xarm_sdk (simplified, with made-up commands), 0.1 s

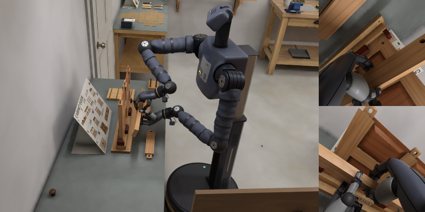R 467 -48 206, 34 -9 -94, 90 -25 35, 17, tips 15 31 124, 23 63 125, 6 63 124, -10 40 60, -21 40 54. L 479 -7 188, 91 -25 34, -33 9 94, 42, tips 15 -18 124, 23 -75 125, 6 -75 125, -10 -43 56, -22 -42 51. Base. Camera 759 1440 1268, -22 -80 -56, -97 23 5
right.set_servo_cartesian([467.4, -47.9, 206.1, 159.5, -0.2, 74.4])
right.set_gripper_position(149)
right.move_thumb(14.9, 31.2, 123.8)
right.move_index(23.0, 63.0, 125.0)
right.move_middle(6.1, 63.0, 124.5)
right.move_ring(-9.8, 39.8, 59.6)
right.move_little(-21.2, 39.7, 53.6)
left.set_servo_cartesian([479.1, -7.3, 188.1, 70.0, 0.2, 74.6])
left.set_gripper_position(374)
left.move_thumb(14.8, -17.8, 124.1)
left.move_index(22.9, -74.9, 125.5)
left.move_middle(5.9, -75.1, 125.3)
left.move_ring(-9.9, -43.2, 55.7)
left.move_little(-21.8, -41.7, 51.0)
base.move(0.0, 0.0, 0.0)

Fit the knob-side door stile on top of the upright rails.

right.set_servo_cartesian([467.2, -47.9, 206.5, 159.5, -0.2, 74.4])
right.set_gripper_position(19)
right.move_thumb(16.9, 49.2, 117.5)
right.move_index(22.5, 53.7, 122.1)
right.move_middle(6.0, 54.8, 121.2)
right.move_ring(-9.9, 40.8, 57.4)
right.move_little(-20.7, 39.7, 52.8)
left.set_servo_cartesian([479.2, -7.3, 187.9, 70.0, 0.2, 74.6])
left.set_gripper_position(338)
left.move_thumb(15.4, -17.2, 124.1)
left.move_index(22.9, -75.0, 125.4)
left.move_middle(5.8, -75.2, 125.3)
left.move_ring(-10.2, -42.6, 55.8)
left.move_little(-21.4, -41.7, 51.0)
